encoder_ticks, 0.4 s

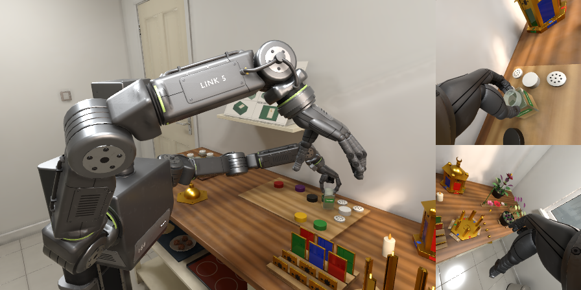R joints 151 15 -130 66 126 -73 37, 568 -106 1299, 0 0 -100, 100 0 0, 81, tips 13 -10 103, 18 89 104, 3 90 105, -11 90 102, -24 88 86. L joints 66 57 -43 55 60 -66 6, 624 550 949, 0 0 -100, -96 -28 0, 32, tips 13 -16 104, 19 -60 105, 6 -63 106, -8 -34 54, -18 -33 48. Torso joints 672. Base. Camera 539 -609 1491, -31 91 -29, 95 30 -5
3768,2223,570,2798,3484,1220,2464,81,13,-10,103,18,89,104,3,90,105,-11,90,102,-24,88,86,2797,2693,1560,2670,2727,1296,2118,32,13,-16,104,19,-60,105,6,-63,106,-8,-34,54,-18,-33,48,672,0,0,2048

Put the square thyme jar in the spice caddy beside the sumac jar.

3770,2225,570,2801,3483,1221,2465,81,13,-10,103,18,89,104,3,90,105,-11,90,102,-24,88,86,2677,2853,1586,2962,2745,1254,2329,17,13,-31,101,19,-52,103,5,-52,103,-8,-34,50,-18,-33,46,672,0,0,2048
